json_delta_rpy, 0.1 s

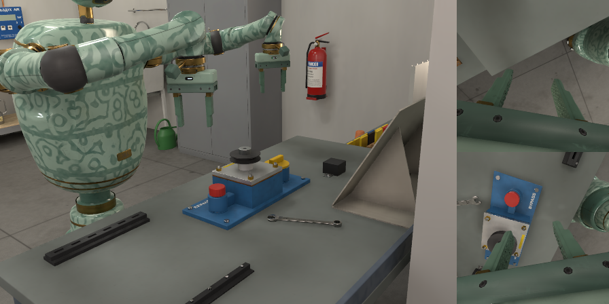R 471 -72 228, 1 0 -100, -94 -34 -1, 60. L 420 462 212, 0 0 -100, -77 -63 0, 60. Base. Camera 1091 -933 491, -50 81 -31, 86 51 -4

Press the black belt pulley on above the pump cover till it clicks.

{"done": true}
